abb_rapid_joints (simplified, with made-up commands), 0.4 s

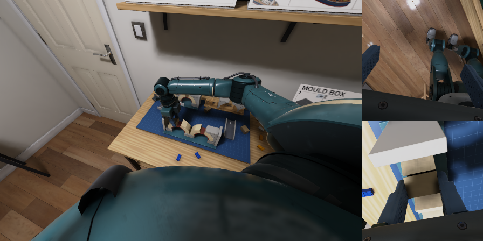R joints 69 31 -84 82 74 -95 7, 476 -189 916, -16 -16 -97, 70 -72 0, 39. L joints 147 75 -121 130 -64 101 -127, 300 301 1193, 0 0 -100, 0 -100 0, 110. Torso joints 486. Base. Head -26 50. Camera 98 -34 1409, 57 -28 -77, -44 -90 0
T_ROB_R: MoveAbsJ [69.0,31.4,-84.3,82.1,74.3,-95.5,6.7], v10, fine, tool0;
T_ROB_R: g_MoveTo 39.2;
T_ROB_L: MoveAbsJ [147.2,75.5,-120.7,129.8,-63.8,100.9,-126.8], v10, fine, tool0;
T_ROB_L: g_MoveTo 110.0;
Set_torso [486.2];
Set_base [0.0,0.0,0.0];
Set_head [-26.4,50.2];

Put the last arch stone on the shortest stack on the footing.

T_ROB_R: g_MoveTo 53.2;
Set_base [0.1,0.1,0.0];
Set_head [-26.4,50.1];
